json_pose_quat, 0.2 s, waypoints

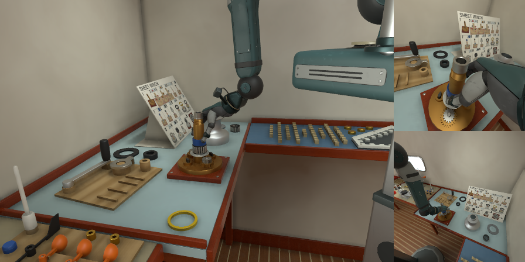R 453 261 124, 5 53 -85, 100 -10 0, 59, tips 15 10 125, 22 83 125, 4 83 126. Base. Camera -301 659 408, 85 -44 -30, -47 -88 -4
{"arm": {"position": [0.453, 0.261, 0.124], "rotation": [0.184, -0.713, -0.646, -0.203], "gripper": 0.059, "thumb": [0.015, 0.010, 0.125], "index": [0.022, 0.083, 0.125], "middle": [0.004, 0.083, 0.126]}, "base": [0.000, 0.000, 0.000]}

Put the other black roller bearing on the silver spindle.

{"arm": {"position": [0.453, 0.259, 0.151], "rotation": [0.185, -0.714, -0.644, -0.202], "gripper": 0.060, "thumb": [0.015, 0.009, 0.125], "index": [0.022, 0.085, 0.125], "middle": [0.004, 0.085, 0.126]}, "base": [0.000, 0.000, 0.001]}
